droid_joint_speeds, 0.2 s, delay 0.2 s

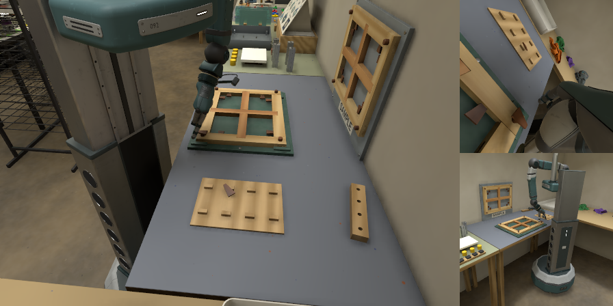R joints -95 76 113 30 153, 42 195 868, -26 -12 -96, 44 -90 -1, 70, tips 16 -11 124, 15 106 124, 6 43 74. Torso joints 900. Base. Camera 572 -390 1366, -45 65 -62, 82 57 1

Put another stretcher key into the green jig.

[0.11, 0.18, -0.30, 0.35, -0.09, 0.48, 0.000, 0.032, -0.001, -0.005, -0.035, 0.002, 0.000, 0.000, 0.000, 0.000, 0.000, 0.000, 0.00]
